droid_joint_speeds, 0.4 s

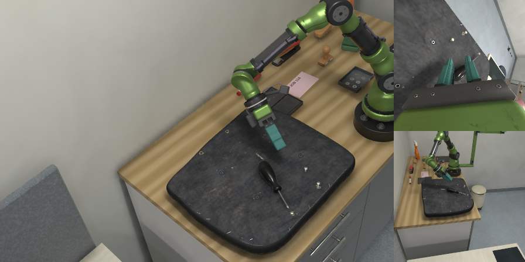R joints 48 31 17 94 5 93 -39, 395 -110 164, 12 69 -71, 51 57 64, 28. Camera 1174 509 1271, -43 -55 -72, -70 70 -11

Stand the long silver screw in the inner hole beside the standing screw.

[-0.07, 0.61, -0.40, -0.84, -0.33, 1.05, 1.23, 0.70]
